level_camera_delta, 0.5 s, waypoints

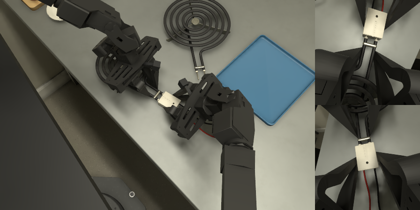R 24 625 272, -54 77 35, 54 -1 84, 34. L -29 623 309, 34 90 -27, -59 -2 -81, 25. Camera 639, -2 92 40, 100 2 0

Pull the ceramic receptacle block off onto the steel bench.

R502498497500506499490 L499499500500500500491
